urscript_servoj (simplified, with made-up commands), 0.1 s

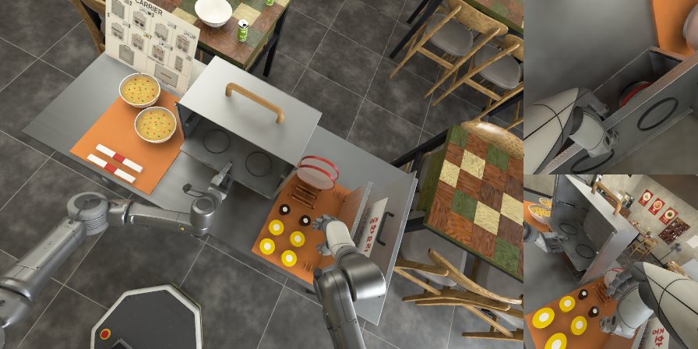R joints 81 65 -68 99 86 -57 19, 735 -222 308, 0 1 -100, 82 58 0, 39, tips 14 23 134, 25 78 135, 6 79 135, -12 79 132. L joints 47 30 -61 90 -4 -73 -99, 798 157 139, 98 16 11, -10 -4 99, 0, tips 17 -41 131, 24 -55 134, 7 -56 134, -11 -55 129. Torso joints 750. Base. Camera 482 -33 1077, 36 7 -93, 59 -79 17
right: servoj([1.4091, 1.1335, -1.1828, 1.7285, 1.4947, -0.9944, 0.3357])
right: rq_move(158)
right: set_thumb([0.014, 0.023, 0.134])
right: set_index([0.025, 0.078, 0.135])
right: set_middle([0.006, 0.079, 0.135])
right: set_ring([-0.012, 0.079, 0.132])
left: servoj([0.8181, 0.5266, -1.0669, 1.5655, -0.0631, -1.2734, -1.7219])
left: rq_move(255)
left: set_thumb([0.017, -0.041, 0.131])
left: set_index([0.024, -0.055, 0.134])
left: set_middle([0.007, -0.056, 0.134])
left: set_ring([-0.011, -0.055, 0.129])
set_torso([0.750])
set_base([0.000, 0.000, 0.0000])

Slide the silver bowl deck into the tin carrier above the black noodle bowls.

right: servoj([1.4090, 1.1343, -1.1825, 1.7296, 1.4953, -0.9946, 0.3360])
right: rq_move(159)
right: set_thumb([0.014, 0.024, 0.134])
left: servoj([0.8617, 0.5071, -1.0665, 1.4393, -0.0360, -1.1796, -1.7314])
left: rq_move(254)
left: set_thumb([0.010, -0.069, 0.118])
left: set_index([0.020, -0.034, 0.123])
left: set_middle([0.006, -0.046, 0.128])
left: set_ring([-0.011, -0.053, 0.128])
set_base([0.000, 0.000, -0.0003])
